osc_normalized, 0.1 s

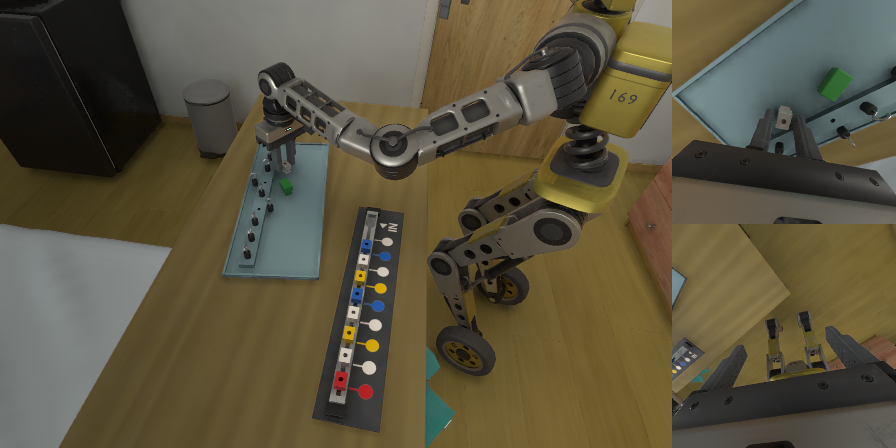R 341 -16 300, 0 0 -100, 0 -100 0, 110. L 515 432 32, 0 1 -100, 16 99 1, 28. Base. Camera -30 984 641, 39 -56 -73, -81 -59 1

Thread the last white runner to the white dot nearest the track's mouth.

[0.000, 0.000, 0.000, 0.000, 0.000, 0.000, -1.00, 0.000, 0.001, -0.005, 0.000, 0.000, 0.000, 1.00, 0.000, 0.000, 0.000]
